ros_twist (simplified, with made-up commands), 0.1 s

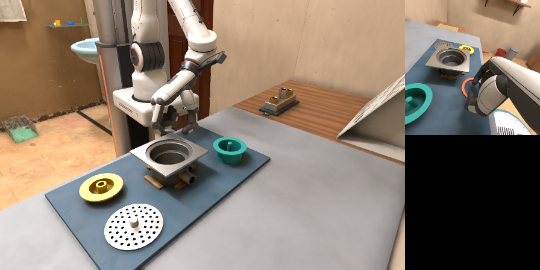R 490 -163 36, 33 -9 -94, -18 -98 3, 11, tips 25 44 155, 25 89 156, 9 61 105, -14 57 94, -30 55 84. Camera 998 -524 396, -65 58 -49, 66 75 2

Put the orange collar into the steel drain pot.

twist: {linear: {x: -0.025, y: -0.124, z: -0.005}, angular: {x: 0.02, y: 0.01, z: 0.19}}
gripper: {position: 0.011}
thumb: {thumb_x: 0.000, thumb_y: 0.000, thumb_z: 0.000}
index: {index_x: 0.000, index_y: 0.000, index_z: 0.000}
middle: {middle_x: 0.000, middle_y: 0.000, middle_z: 0.000}
ring: {ring_x: 0.000, ring_y: 0.000, ring_z: 0.000}
little: {little_x: 0.000, little_y: 0.000, little_z: 0.000}
